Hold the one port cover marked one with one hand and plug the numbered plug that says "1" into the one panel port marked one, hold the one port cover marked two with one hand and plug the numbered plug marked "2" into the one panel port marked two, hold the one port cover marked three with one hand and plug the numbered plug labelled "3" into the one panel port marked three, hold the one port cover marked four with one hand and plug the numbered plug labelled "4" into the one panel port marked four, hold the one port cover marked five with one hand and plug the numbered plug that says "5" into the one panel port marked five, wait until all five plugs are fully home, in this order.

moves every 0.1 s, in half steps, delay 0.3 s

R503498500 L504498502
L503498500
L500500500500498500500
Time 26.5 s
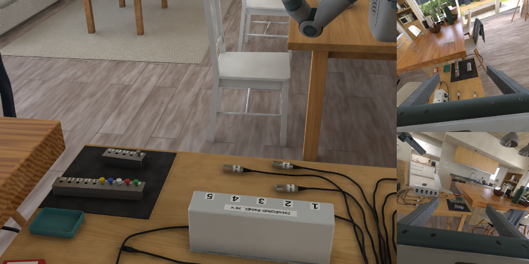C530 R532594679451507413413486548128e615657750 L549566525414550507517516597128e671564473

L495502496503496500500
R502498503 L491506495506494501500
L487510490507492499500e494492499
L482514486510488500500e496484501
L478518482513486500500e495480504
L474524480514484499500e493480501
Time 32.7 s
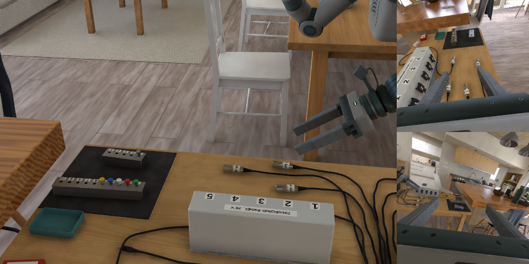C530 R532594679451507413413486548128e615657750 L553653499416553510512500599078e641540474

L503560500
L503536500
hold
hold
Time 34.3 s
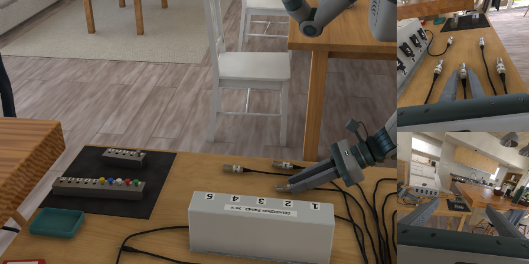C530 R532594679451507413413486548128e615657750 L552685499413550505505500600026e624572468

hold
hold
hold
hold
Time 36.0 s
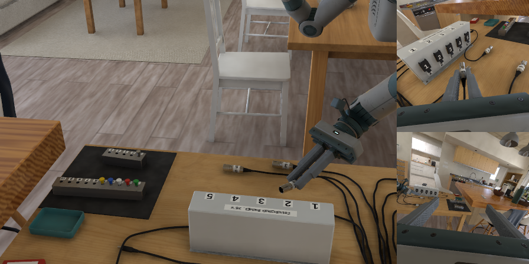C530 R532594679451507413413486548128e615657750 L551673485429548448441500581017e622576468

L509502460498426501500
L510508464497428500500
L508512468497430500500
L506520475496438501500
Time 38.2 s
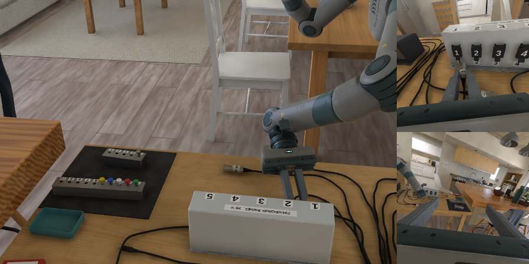C530 R532594679451507413413486548128e615657750 L553682466508544411400500491017e597603478

L506490505499502498500
L509490508499506498500
L512490509500508500500
L515488509498510501500
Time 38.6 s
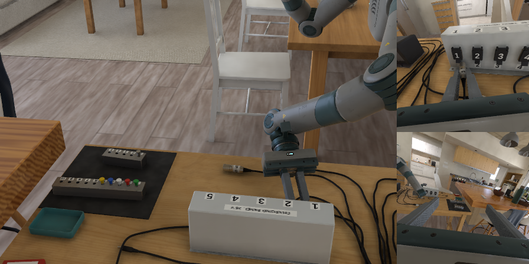C530 R532594679451507413413486548128e615657750 L553682464508544411400500491017e598601477

L514486512498512501500
L512484516500514500500
L509480515500516500500
L509476515502518499500
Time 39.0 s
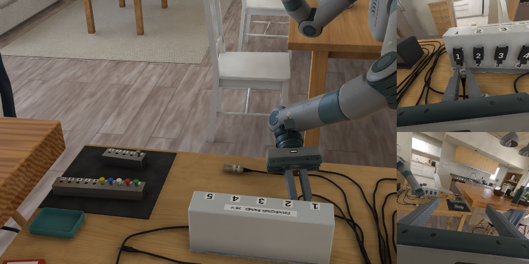C530 R532594679451507413413486548128e615657750 L555681465504544410400500495017e600600476

L510472510504518499500
L509468508507518499500
L506466505507514499500
L502466503507512499500
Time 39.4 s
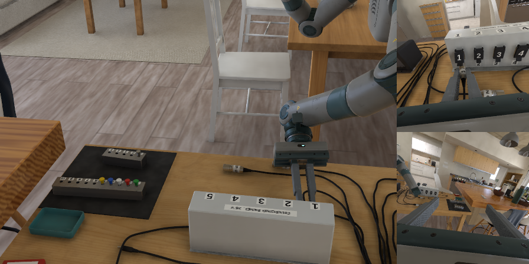C530 R532594679451507413413486548128e615657750 L556678467496544410400500505017e602597475

L500474497
L500482490503504500500
L499496488
L499508486
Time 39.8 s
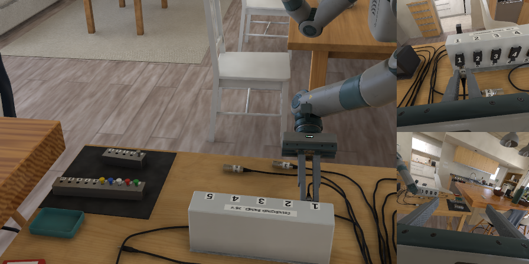C530 R532594679451507413413486548128e615657750 L557673468487548413401500515017e608591472

L499520488502500499500
L501526492499502496500
L499522493498502491500
L501516492497500487500
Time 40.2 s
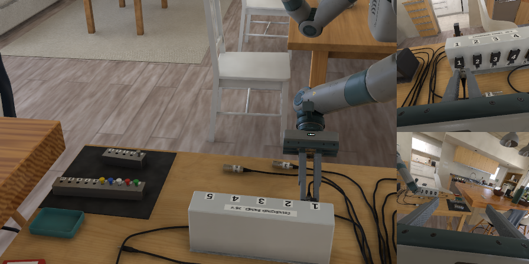C530 R532594679451507413413486548128e615657750 L557672466486549414401500516017e610588471

L502500493496500482500
L504486495497500477500
L506480498495500471500
L509480498493500465500
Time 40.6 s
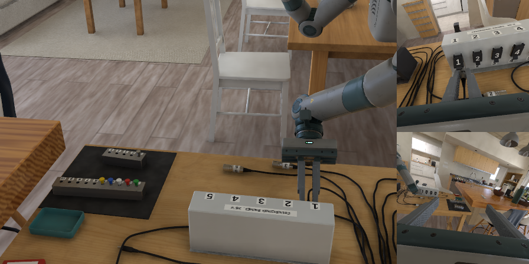C530 R532594679451507413413486548128e615657750 L556676464488549414402505517017e609590472

L510486500491500459500
L509490498491500456500
L506494501491500456500
L504494502492500458500e461522518
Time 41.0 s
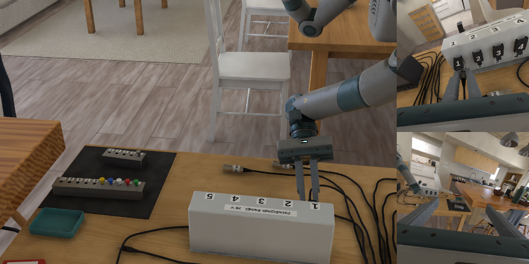C530 R532594679451507413413486548128e615657750 L557674463496548413404522516017e607591472

L502496503494500466500e459508516
L501494502496500475500e461496515
L501494502496500485500
hold
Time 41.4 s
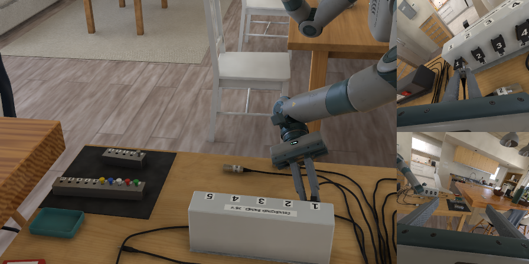C530 R532594679451507413413486548128e615657750 L558673463509543410413547515017e602595475

hold
L503498500
hold
hold
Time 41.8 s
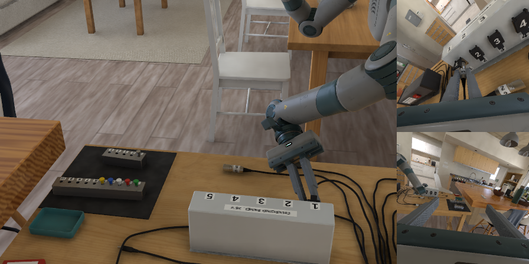C530 R532594679451507413413486548128e615657750 L558673463514540409419557513017e597595476

hold
L502498499
L500498497501500502500
L501498494
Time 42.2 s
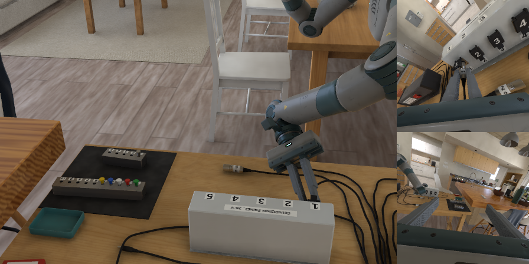C530 R532594679451507413413486548128e615657750 L558673463513540409419557513017e597595476

L501498494
L501496492
L501496492
L500496490
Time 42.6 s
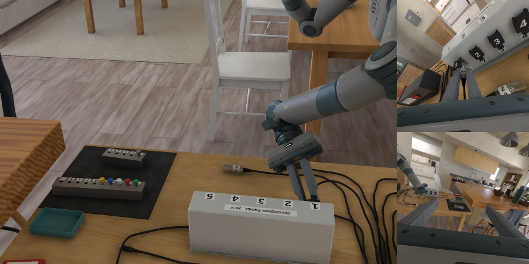C530 R532594679451507413413486548128e615657750 L557673463513540409419557513017e598595476

hold
L501496494
hold
hold
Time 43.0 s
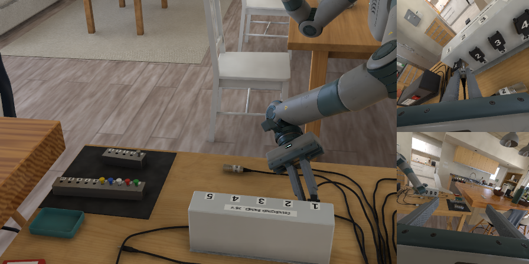C530 R532594679451507413413486548128e615657750 L557673461513540410419557514017e598594476

hold
L501496489
L501496484
L501494479
L501494479
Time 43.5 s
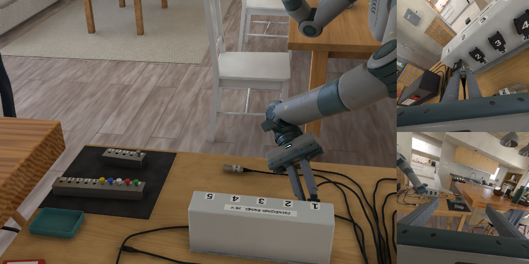C530 R532594679451507413413486548128e615657750 L557673461513541410419557514017e598594476

L500492474
L501492472
hold
hold
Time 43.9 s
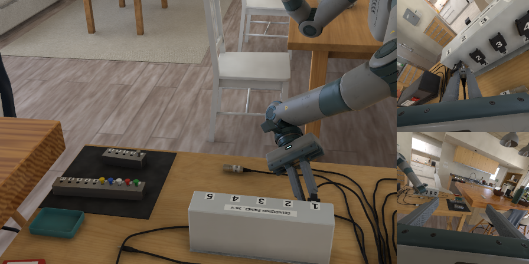C530 R532594680451507413413486548128e615657750 L557673460513542410419557514017e599593475

L503494488
L504496495
hold
hold
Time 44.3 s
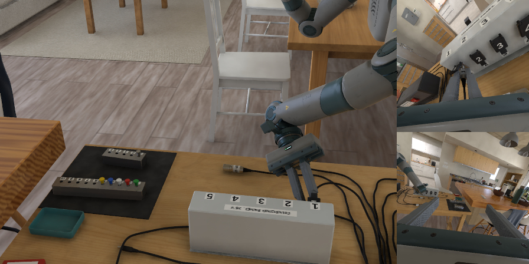C530 R532594680451507413413486548128e615657750 L557673458513542410419557515017e600593475

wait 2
R504498502 L504496499
L504498505
L504498505497500500500
L504498505497500500510
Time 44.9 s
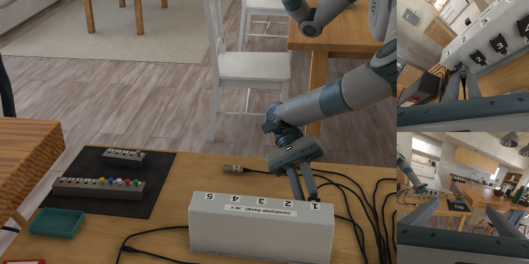C530 R531594679451507413413486548128e615657750 L557673458513541410419557514017e600593475

L504498502500500500506
L503498500
hold
hold
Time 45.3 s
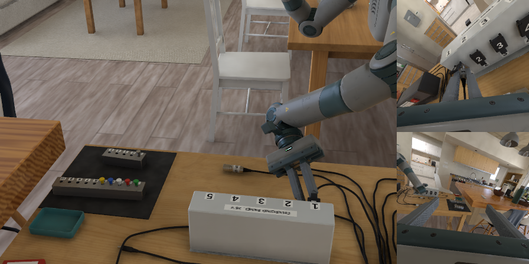C530 R532594679451507413413486548128e615657750 L557673458513540409419557514022e599594475

hold
hold
hold
L505496519
L505494536
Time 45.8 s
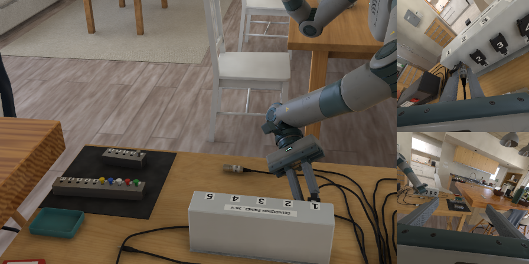C530 R532594679451507413413486548128e615657750 L557673458513540409419557514023e599594475

L502488549501502502500e476496508
L496480546502506506503e476486508
L488476540507516515503e499470496
L484478535512528526500
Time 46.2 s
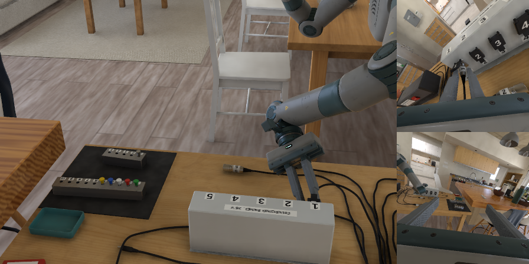C530 R532594679451507413413486548128e615657750 L557673462513541409419557514023e598594476

L483482531520540535500
L483484531522546541503
L481486530525550542500
L479486532525552539500
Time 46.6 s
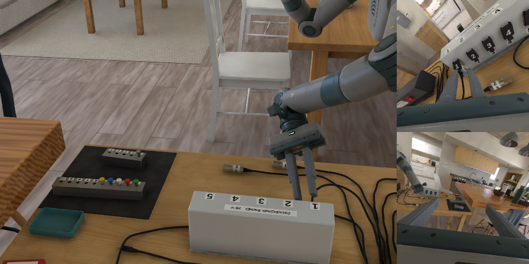C530 R531595679451507413413486548128e615657750 L554669469497546411416547527026e598590475

L479488532525554532500
L482490532523556523500
L483496531520558512500
L484500528519560505500
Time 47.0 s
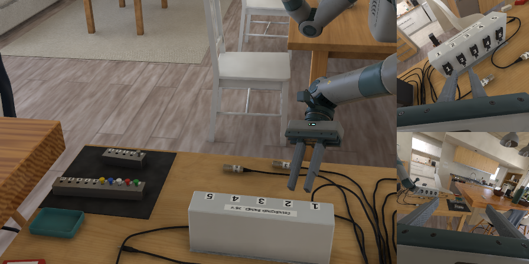C530 R532594679451507413413486548128e615657750 L551668474461553425420520556029e617584469

L485504527518564496500
L487506525514566489500
L491510525512568483500
L493514523511568479497
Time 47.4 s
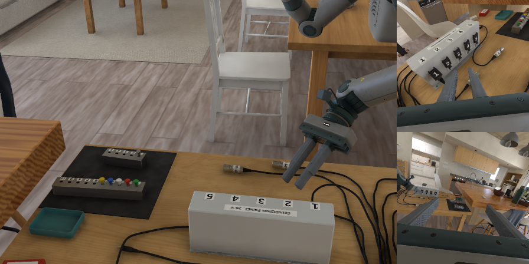C530 R532594679451507413413486548128e615657750 L547668479435558450443507582029e636575467

L494516518510568477500
L494518515507564477500
L495518506507556479500
L496520498506544485500
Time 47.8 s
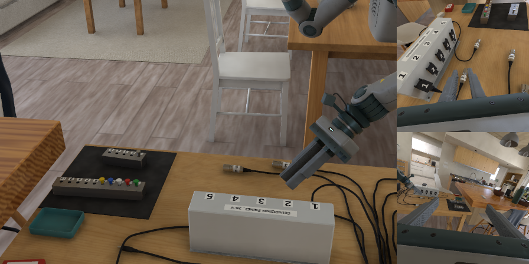C530 R532594679451507413413486548128e615657750 L546670483428568483480504598026e648566468

L496522485504528492500
L496526475502514496500
L497518477
L499508486
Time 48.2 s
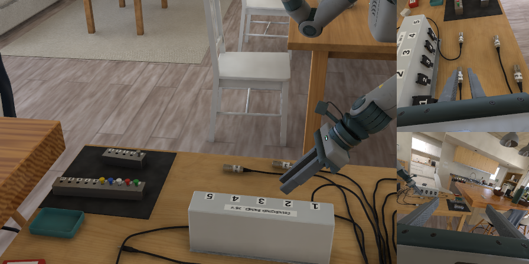C530 R531594679451507413413486548128e615657750 L544674484435576508512500599026e643558469

hold
hold
hold
L501512502
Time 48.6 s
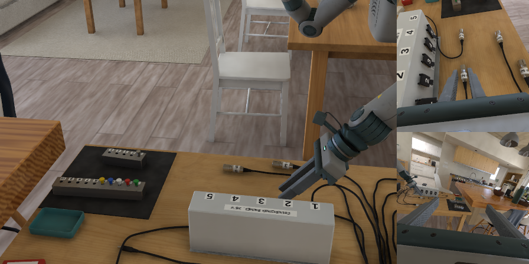C530 R532594679451507413413486548128e615657750 L543677480436576511517500599026e641560469

L501526502
L501534502
L503532500
L503528500
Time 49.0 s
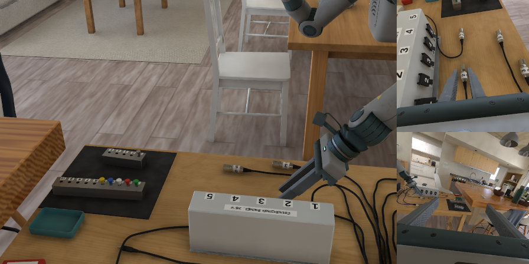C530 R532594679451507413413486548128e615657750 L544679481436577511516500599026e641561468

L502524503
L502514503
hold
L503500500
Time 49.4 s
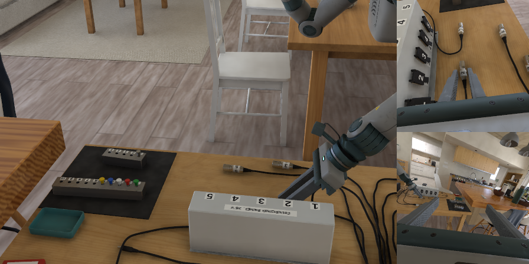C530 R532594679451507413413486548128e615657750 L543685480436576511516500599026e641567468

L503498500500500500474
hold
hold
hold
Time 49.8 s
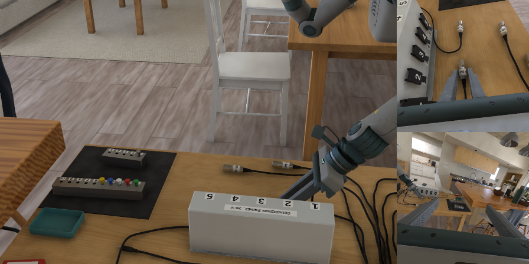C530 R532594679451507413413486548128e615657750 L543686481436576511516500599021e641569467

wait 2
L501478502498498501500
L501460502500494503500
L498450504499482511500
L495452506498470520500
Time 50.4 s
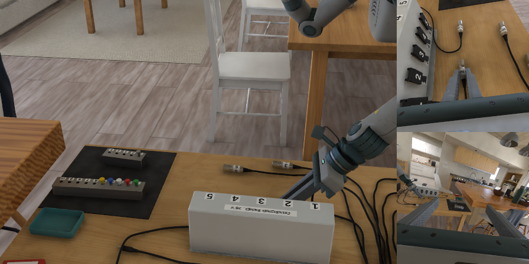C530 R532594679451507413413486548128e615657750 L543686481436576511516500599017e641569467

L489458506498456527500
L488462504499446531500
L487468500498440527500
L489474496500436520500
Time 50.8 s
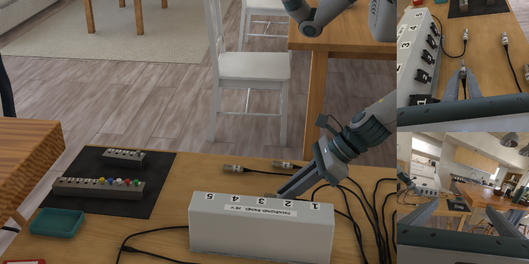C530 R532594679451507413413486548128e615657750 L543678481430572501504502600019e645567468

L493482491501434512500
L496490488505434506500
L499494486507432499500
R504498502 L502496483509430495500
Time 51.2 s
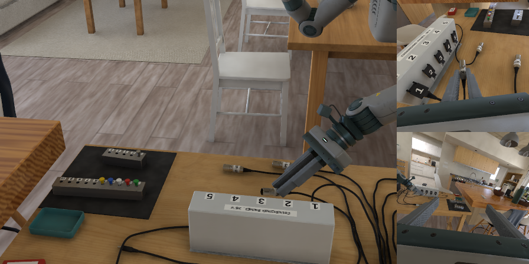C530 R532594679451507413413486548128e615657750 L540674480425561474467500595017e649576467

L502498483510428490500
L501502484511428489500
L501504484511428489500
L502506486511428489500
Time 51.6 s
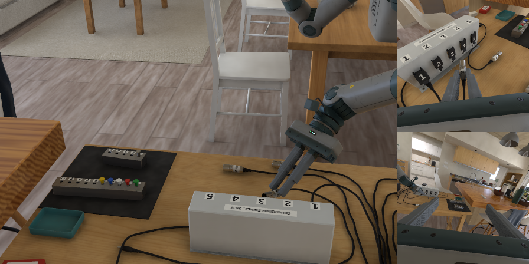C530 R532594679451507413413486548128e615657750 L539673478441563449432495573017e634581467

L501510489510430490500
L501512492508434491500
L501520494507442492500e405504528
L499524496504450495500
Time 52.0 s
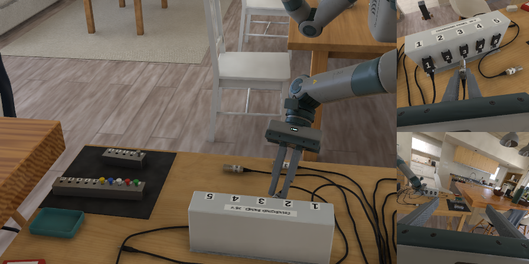C530 R532594679451507413413486548128e615657750 L539674474471570435407497538017e616584469

L499528496499460498500
L499532496497468500500
L500522497
L500510500498492501500
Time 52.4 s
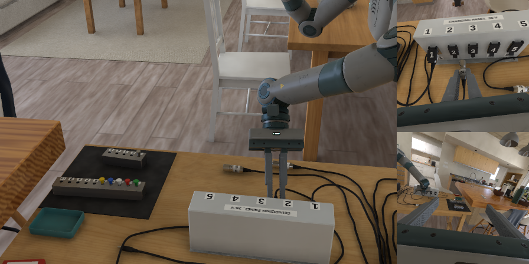C530 R532594679451507413413486548128e615657750 L539678473497573431400500504017e600585474

hold
hold
hold
L503502490500496500500
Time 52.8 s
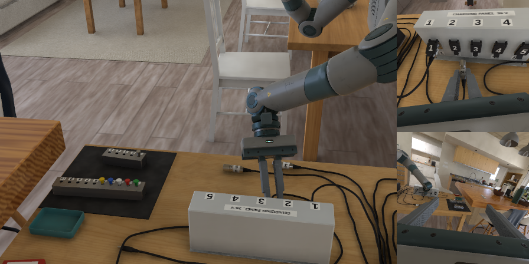C530 R532595679451507413413486548128e615657750 L539682472505572431400500493017e593586477

L504504479500494500500
L505504474
L506502475500496500500
L505500481
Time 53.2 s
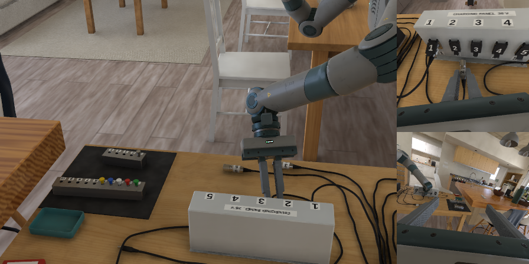C530 R532594679451507413413486548128e615657750 L539682471506572431400500492017e593586477

L503498485
L503494490
L505490496
L507488502498504501500
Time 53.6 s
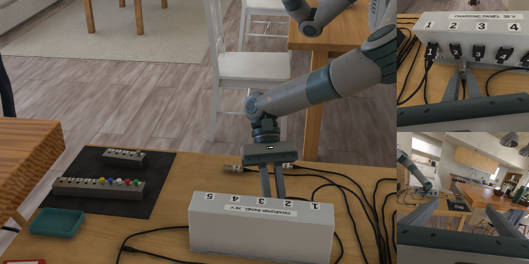C530 R532594679451507413413486548128e615657750 L539683467508572431401500489017e594587477

L509488505498506501500
L512488509500508500500
L514490512500510500500
L514488515500512500500
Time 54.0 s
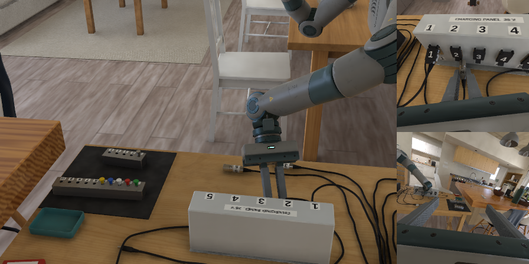C530 R532594679451507413413486548128e615657750 L540682466506572430400500490017e595586476

L514484515500514500500
L511478514502518499500
L509474515503518500500
L509470511504518499500
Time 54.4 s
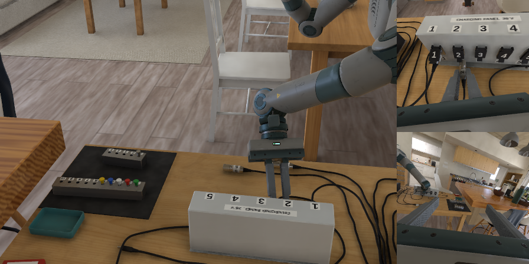C530 R532594679451507413413486548128e615657750 L542681468502572430400500497017e599586475

L507468509506518501500
L505466504507514499500
L504468502507512499500
L502474496
